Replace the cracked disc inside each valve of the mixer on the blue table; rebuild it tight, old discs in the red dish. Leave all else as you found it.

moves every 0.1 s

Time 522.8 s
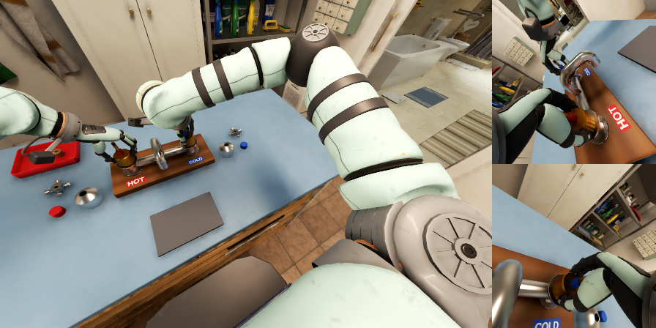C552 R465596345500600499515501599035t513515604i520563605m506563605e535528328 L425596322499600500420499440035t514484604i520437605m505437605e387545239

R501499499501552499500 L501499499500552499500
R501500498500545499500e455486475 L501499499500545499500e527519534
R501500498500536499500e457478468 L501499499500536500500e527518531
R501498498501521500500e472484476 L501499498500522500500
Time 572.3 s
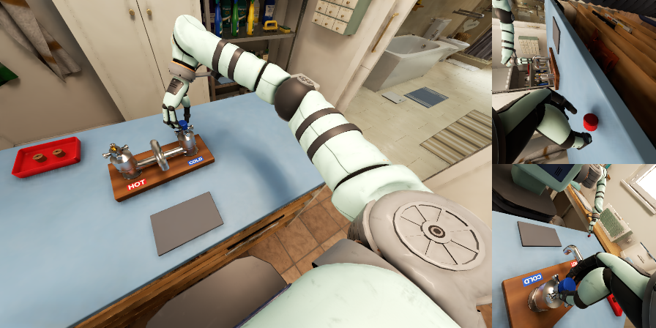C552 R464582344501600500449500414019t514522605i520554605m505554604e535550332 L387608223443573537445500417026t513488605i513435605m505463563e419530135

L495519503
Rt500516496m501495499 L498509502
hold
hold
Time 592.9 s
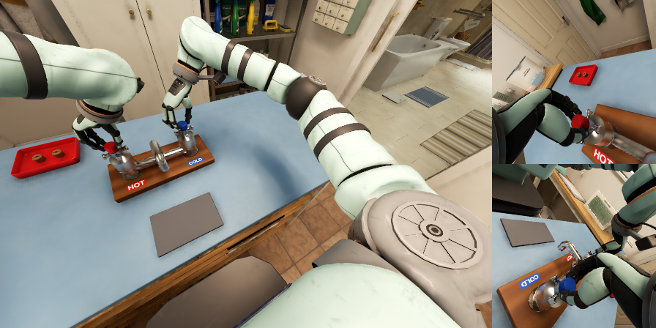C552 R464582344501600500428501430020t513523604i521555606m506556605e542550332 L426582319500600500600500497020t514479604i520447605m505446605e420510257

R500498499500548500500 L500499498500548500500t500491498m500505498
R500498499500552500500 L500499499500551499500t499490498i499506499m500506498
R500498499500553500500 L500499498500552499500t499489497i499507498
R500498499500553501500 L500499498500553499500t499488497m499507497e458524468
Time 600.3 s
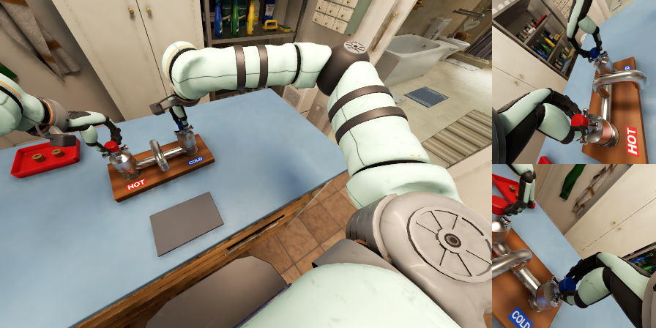C552 R464582344500600499448501585019t513524605i521555606m506555605e553534332 L426582319499600500475499403019t514476604i520445605m506444605e386529232

R500499499500553499500 L499498500500552499500
R500499499501553499500e449469484 L500498500500553499500
R500499499501553499500 L500498500499553499500
R501499499500554499500 L500499500499553499500
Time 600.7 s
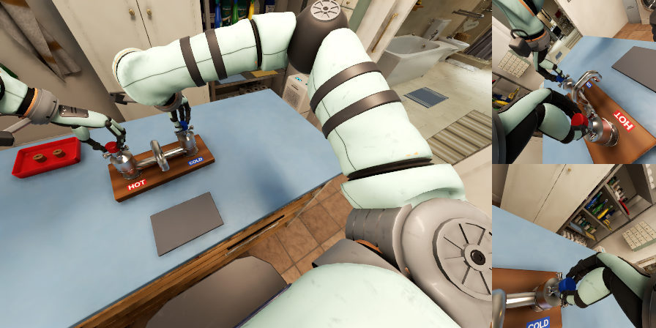C552 R464583344500600500526500597019t513523605i520555606m506555605e534521326 L426583319499600500413499451019t515475604i520444605m506443606e387541238

R501499499500549499500e452481473 L501498500500549499500
R501499499500541499500e457480469 L502498500499541499500e525512534
R501498499500528500500e469483473 L502498500499528500500t497488496m499508497
R501498499500512500500 L502498500499512500500e512506514
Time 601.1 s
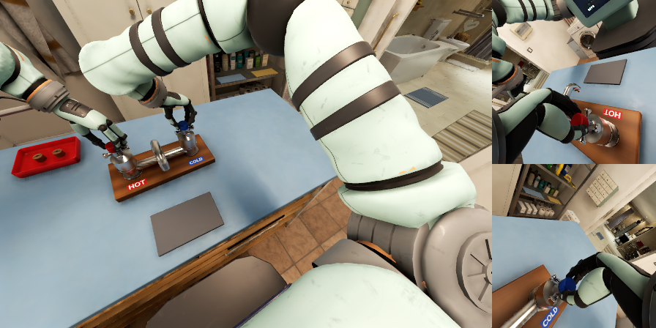C552 R465582344500600500571500570019t513523605i520555606m506555605e517512314 L426582319500600501400500501019t515475604i520444605m505443606e396546250

hold
hold
L502498500500500500500
R501498500500500500500
hold
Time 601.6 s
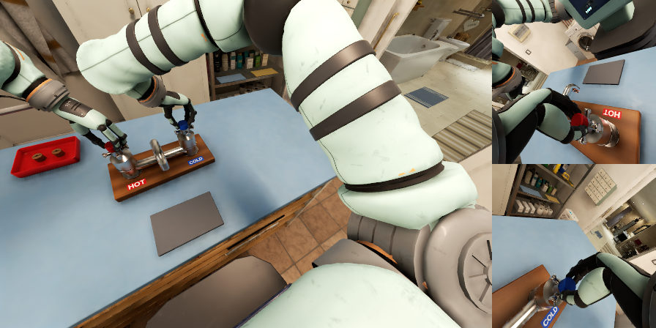C552 R464582344501600500572500570019t513523605i520555606m506555605e516511313 L426582319500600501400500502019t514476604i520444605m505444605e396547251

hold
Rt502508498i499496499m500497499 Lt498494498i500503499m500504498
Rt501500500i500499500m500499500 Lt500501500i500501500m500501500e504504504
R501498500500499500500t500499500i500501500m500501500 L502498500499499500500i500499500m500499500
R501499499t500499500i500502500m500502500 Lt500501500i500498500m500498500e503505503
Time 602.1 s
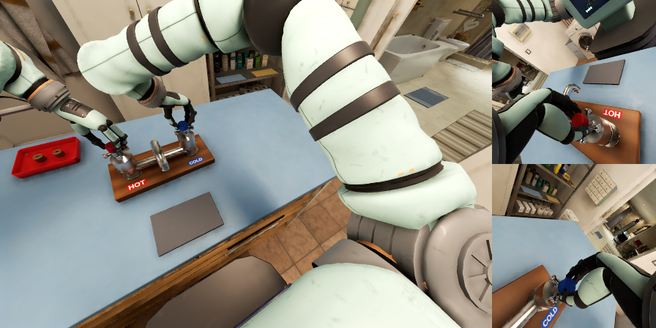C552 R464582344501600500571500570022t513521605i521556606m506556605e516512313 L426582319500600501400500501022t515478604i520443605m505442606e396548251

R501499499t500499500i500503500m500503500 Lt499502500i500498500m500498500
R501498500500497500500t500498500i500503500m500503500 L501498499500496500500t499502500i500497500m500497500
R502498499500482500500t500494500i500506500m500506500 L502498499500482500500t499506500i499494500m500496500
R502499498500467500500 L502499499500467500500t499505500
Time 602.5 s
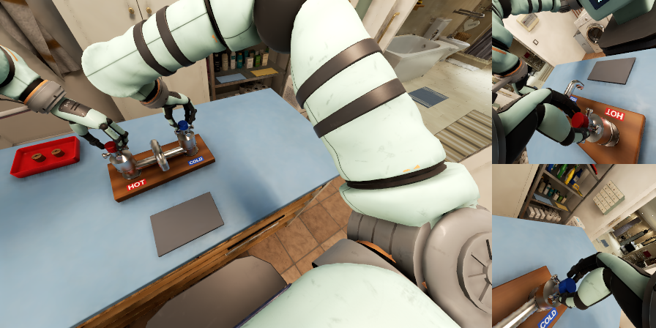C552 R465582343501600500556500583030t513518605i521561606m506560605e519511314 L427582319499600500402499482030t514481604i520439605m505439605e394549248

R502498498500456501500t500497500 L502498498500456500500t499504500i500498500
R501498499499450501500i499501500 L501498498500450500500t499502500
R501499500499448500500 L501498499500448500500
R502499500500448501500 L502499500501447499500
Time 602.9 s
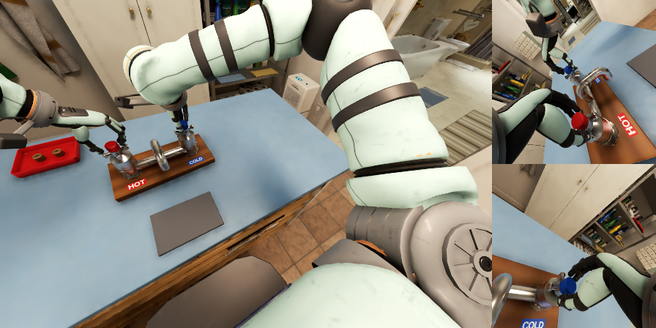C552 R464582344501600500484501599034t512516605i520563606m506563605e537516325 L426582319499600499442499419034t513484604i520438605m505437605e386546235

R502499500500448501500 L502498500501447499500
R502499500499448500500 L501498499500448499500
R502499500499447500500 L501498500500448500500
R501499500499447501500 L501498500501447500500
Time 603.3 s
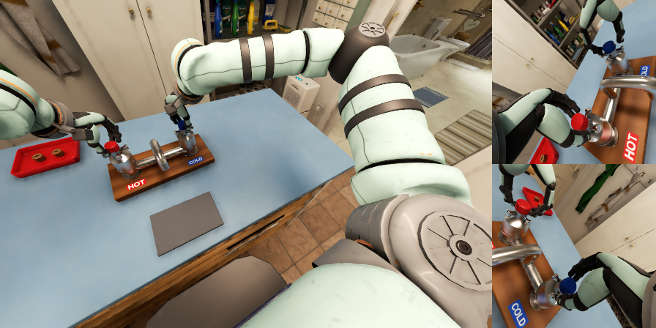C552 R465582343502600500417501556034t512516605i520563606m506563605e556527331 L426582319500600499517499402034t513484604i520438605m505437605e386535234

R501499500499448501500 L500498500501447500500
R500499500499448501500 L500498500500447500500
R500499500498448501500 L501498500500447501500
R500499500499448500500 L500498499500447501500e544468534
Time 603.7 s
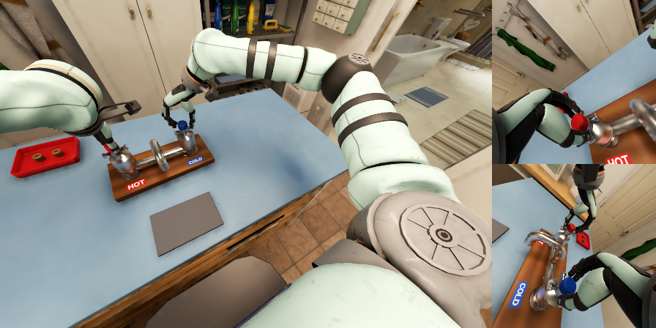C552 R465582344501600500402501480034t512516605i520563606m506563605e558539333 L426583319500600501583500444034t513484604i520438605m505437605e397524246

R500499499500447500500 L500498499499447500500
R500498498500448501500 L500497498499448500500
R499499497499456501500 L501499498499455501500e547483523
R498498498500466500500e460512495 L501498498500465501500e548481518
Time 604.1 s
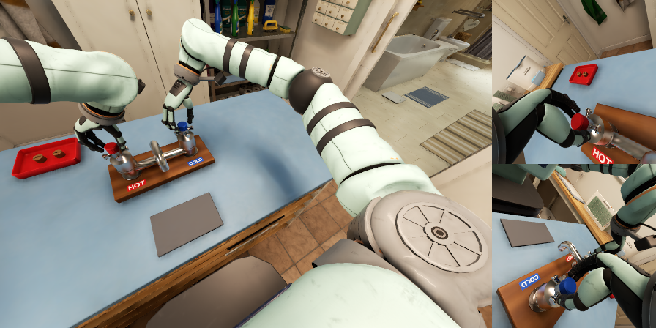C552 R464582344500600499439499421034t512516605i520563606m506563605e543546332 L426583319500600500599500513034t513484604i520438605m505437605e418513258

R500498498501480499500 L501497499500480500500e533488510
R501499498 L501496499
hold
L500498498500500500500
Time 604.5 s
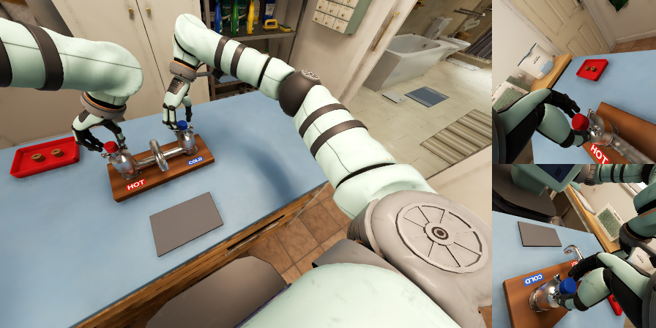C552 R464582344500600500449500414034t512516605i520563606m506563605e537547331 L426582319500600500597500524034t513484604i520438605m505437605e426508260

R500499498500500500500
hold
Rt500507500i500494500m500495500 Lt500495500i500504500m500505500
hold
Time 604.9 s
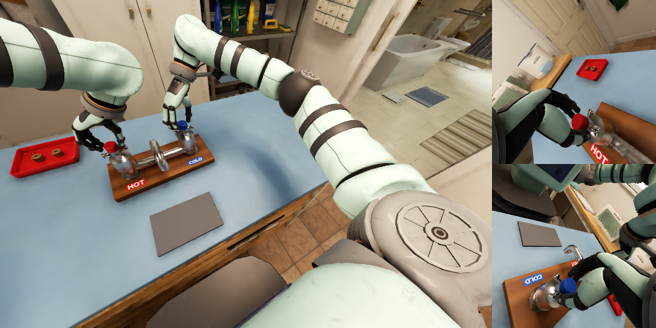C552 R464582344500600500449500414029t513519605i520560606m506561605e537547331 L426582319500600500597500525030t513482604i520440605m505440605e426509260

Ri500494500m500495500 Lt500495500i500504500m500505500
Rt500506500i500493500m500494500 Lt500496500i500504500m500505500
Rt500501500i500493500 Lt499496500i500504500m500505500
Rt500504499i500497499m499498499 Lt499498500i500504500m500506500
Rt501510497i499496498m499496498 L500499499t500499500i499500500m500501499
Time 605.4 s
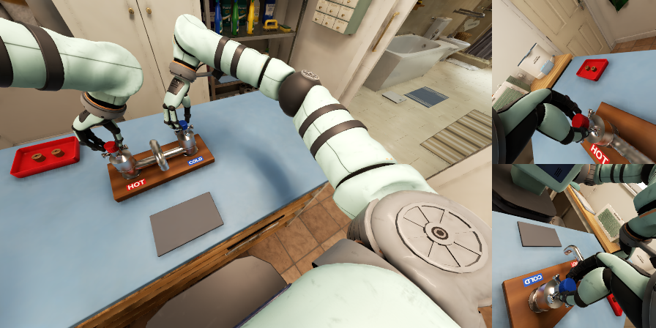C552 R464582344500600500449500414022t512521605i520555606m506556606e537547331 L426582319500600500597500525022t513479605i520444605m505445606e426509260

Rt502516495i499494497m499494497 Lt500493498i499502499m500503498
Rt502516495i499493498 Lt501487496i499504498m500505497
Rt501516495i499491498m500492497 Lt501484495i499507498m500508497
R500498498500509500500e505507501 L500499498501509500500t502486496
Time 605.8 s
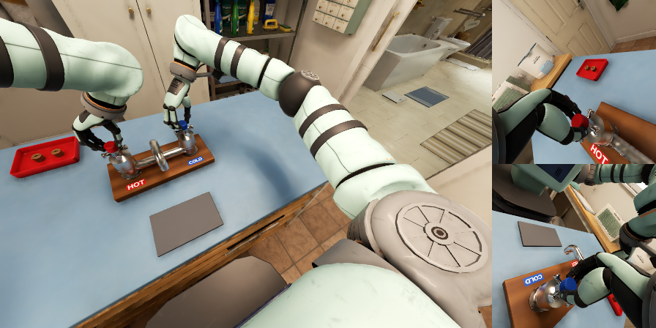C552 R464582344500600499449500414019t513524604i520555605m505557605e537547331 L426582319500600500597500525020t513477604i520444605m505445605e426509260

R500498498501526500500 L500499499500526500500
R500498499501540500500e534508505 L500499499500540500500
R500498499500548500500 L500499499500548500500t501486496
R500498499500552500500 L500499499500551500500
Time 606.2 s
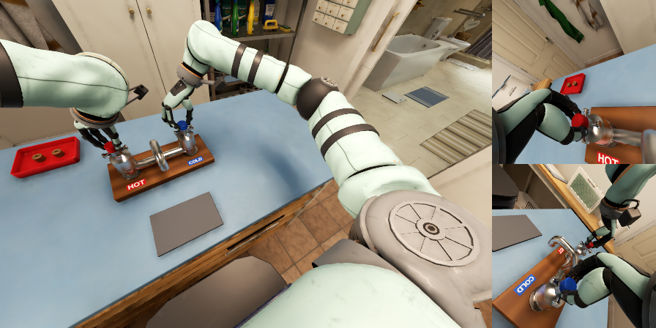C552 R464582344501600500412501453019t513524604i520555606m506556605e551550333 L426582319500600500595500470019t513477604i520444605m505445605e413510253

R500498499500553500500 L500499499500552499500
R500498499500553501500 L500499499500553499500
R500498499500552501500 L500499499500553500500
R501498500500552500500 L500499499500552500500
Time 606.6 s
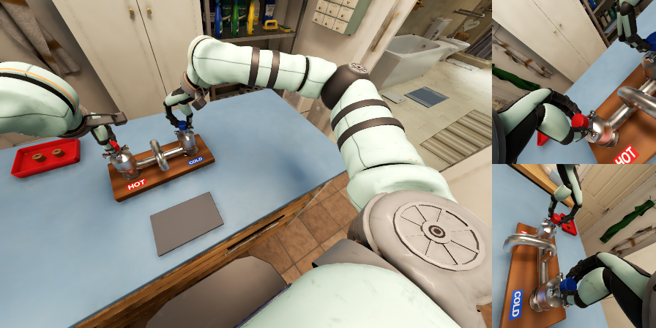C552 R464582344500600500405500532019t513524605i520554606m506556605e560541333 L427582319500600500544500410019t513477604i520445605m505445605e394520239

R501498500500553500500 L500499499500553500500
R500498500500554500500 L500499500500553500500
R501498500500554500500 L500500500500552499500
R501499500500553500500 L500500500500552499500
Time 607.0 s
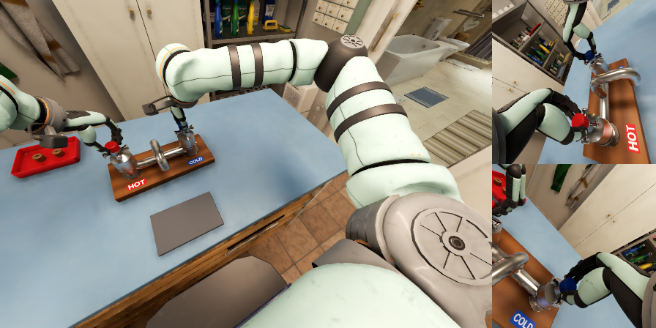C552 R464582344500600499458501591019t513524605i520554606m506556605e549530331 L426582319499600500466500406019t513477604i520444605m505445605e386531232

R501499500500553500500 L500499500500553500500
R501499500500553500500 L501499500499553500500
R501499500500553500500e450475475 L502500500499554499500
R501499499501548499500 L502499500499550499500
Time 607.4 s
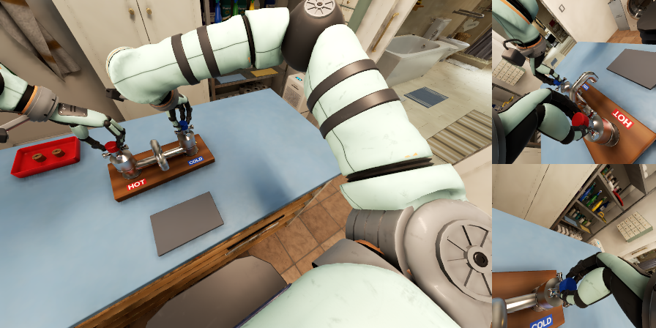C552 R464582344500600499537501593019t513523605i520554606m506555605e528518323 L426582319500600501409500459019t514476604i520444605m505445605e389543241

R502499499500540499500e458481470 L502499500500541500500e526517535
R502499499500528500500e469483473 L502499499500528501500
R501498499 L502499499499513501500t498488496i499508498
R501498499500502500500 L502499499
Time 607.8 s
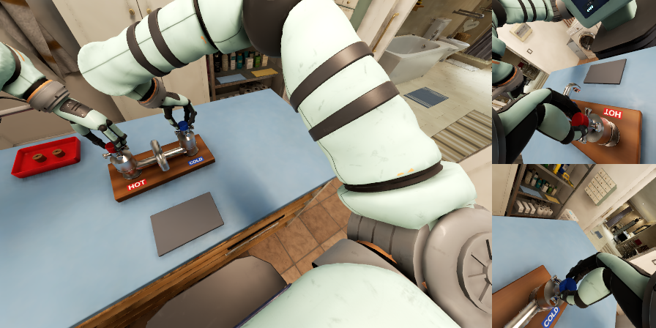C552 R464583344500600500572500570019t513523605i520554606m506556605e516512313 L426582320500600501400500501019t514476604i520443605m505445605e396547251

hold
hold
hold
L501499499500500500500
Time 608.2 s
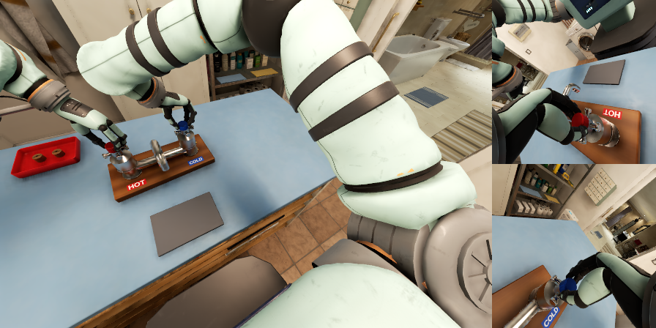C552 R464583344501600500572499570019t513523605i520554606m506556605e516512313 L426583319500600500400500502019t513476604i520444605m505445605e396547251

R502499499
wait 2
Rt500508498i499496499m500497499 Lt500494499i500504500m500504499
Rt500499500i500499500m500499500 Lt501500500i500501500m500501500
Ri500501500m500501500 L501499499500499500500t500501500i500499500m500499500
R502499499t500499500i500502500m500502500 Lt500501500i500498500m500498500
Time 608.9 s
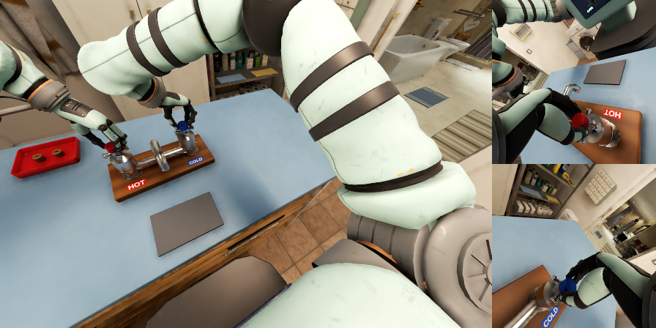C552 R464583344501600500572500570022t513521605i520555606m506556605e516512313 L426583319500600500400500501022t514478604i520443605m505444605e396547251

R502499499500499501500t500499500i500503500m500503500 Lt499502500i500497500m500497500
R501499499500496501500t500498500i500503500m500503500 L501499499500497501500t500502500i500497500m500497500
R501498499500483500500t500494500i500507500m500506500 L502499499500482501500t499505500i500495500m500494500
R502498499500467500500t500495500m500504500 L502498499500466500500i500497500
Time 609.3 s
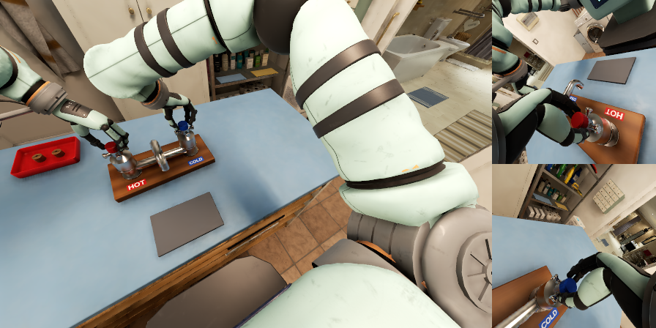C552 R464583344500600500557500582030t513518605i520560606m506561605e519511314 L426583319499600500402499481030t513481604i520438605m505439606e394547248

R502498499500456500500t500497500 L501498499500456500500m500497500
R501498499500450500500 L501498499500450500500t500502500
R501499499500448501500 L502498499501448500500
R502499500499448501500 L502498499501448499500t500501500e491482480
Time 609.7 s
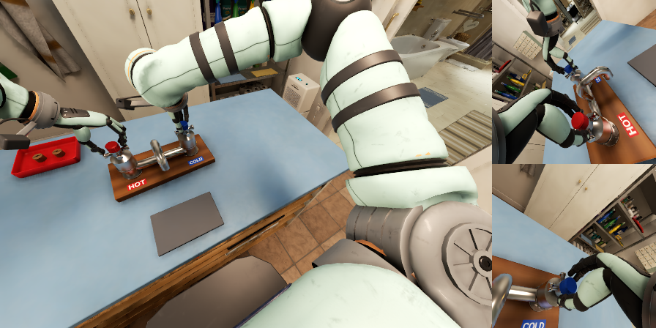C552 R464583344501600500484500599034t513516605i520563606m506562605e538516325 L426583319499600499442499419033t513483604i520438605m505437606e386543235

R502499500499448500500i500499500 L502498499501448499500
R501499500500447501500 L502498500501448500500
R501499500500447501500 L501498500500447500500
R502499500499448500500 L501498500500447500500
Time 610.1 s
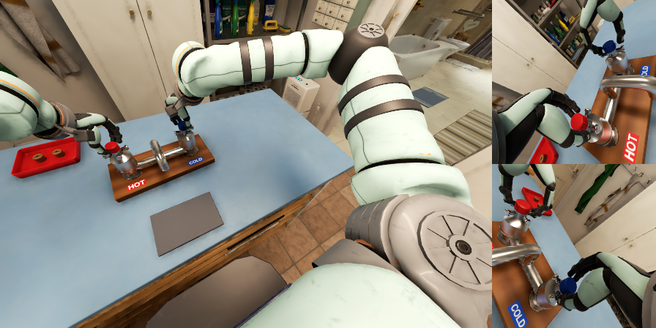C552 R464583344502600501418501557034t513516605i520562606m506562605e556527331 L426583319500600499518499402034t513484604i520438605m505437606e387532234

R501499500499448500500 L500498500501447500500
R500499501499448501500 L500498500501447500500
R500499500498448501500 L500498500500447501500
R500499499499447501500 L500498499499447501500
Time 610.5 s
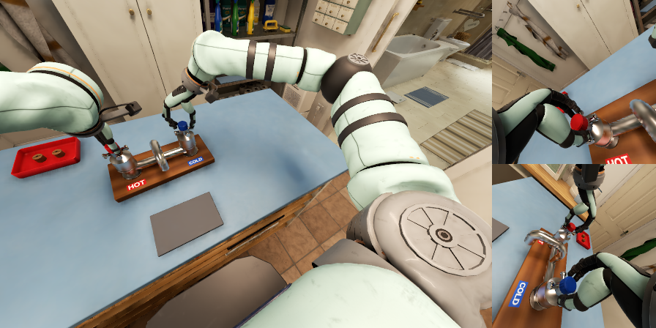C552 R465583344501600500402501480034t513516605i520562606m506562605e558539333 L426583319501600501583500445034t513484604i520438605m505437606e398522247

R500499499500447501500 L500498499499447501500
R499498498500449500500 L500498499499448501500
R499498498500455500500e455513496 L501497498500455500500e547483523
R499498498500464500500e459514494 L501497498500465500500e545482518
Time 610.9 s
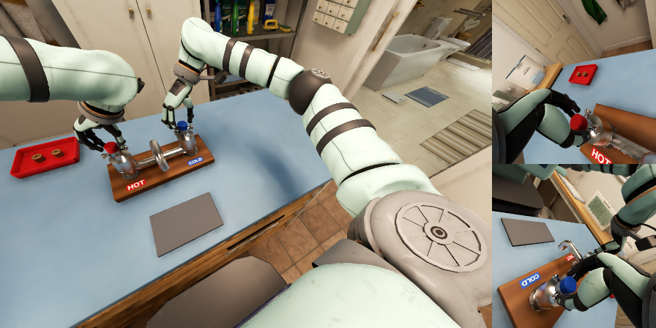C552 R464582344499600499440499420034t513516605i520562606m506562605e543546332 L426583319500600500599500514034t513484604i520438605m505437606e418512258

R500499498501480500500 L501497498500480500500
R500499498501494499500
R500498497
hold
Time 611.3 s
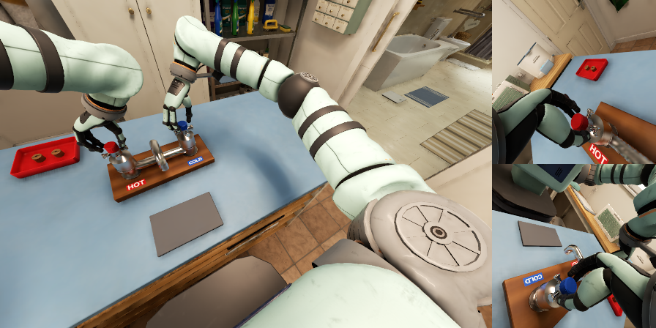C552 R464582344500600499449499414034t513516605i520562606m506562605e537548331 L426582319500600501597500525034t513484604i520438605m505437606e425510260

Rt500504500i500496500m500497500 Lt500498500i500503500m500503500
Rt500506500i500493500m500495500 Lt500495500i500505500m500506500
Rt500506500 Li500505500
Rt500505500i500493500m500495500 Lt500496500i500506500m500506500
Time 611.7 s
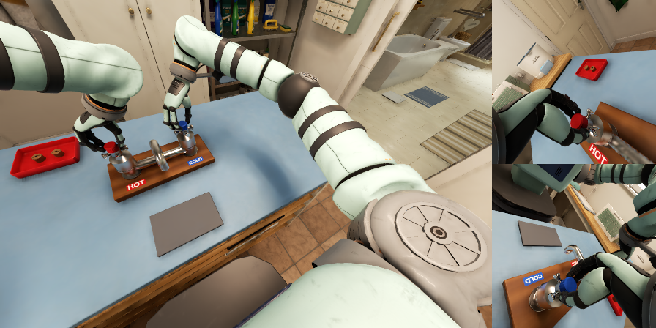C552 R464582344500600500449500414023t513521605i520557606m506558605e537548331 L426583319500600500597500525025t513480604i520442605m505442606e425510260

Rt500505499i500497499m500495500 Lt500496500i500506500m500506500
Rt499500500i499498499m500495500 Li500506500m500503500
Rt500505498i499495498m500498499 Lt500499500i499502500m500502499
Rt501511497i499492498m499497498 Lt500493499i499503499m500504498
Rt501512497 Lt500489497i499504498m500506497
Rm500496498
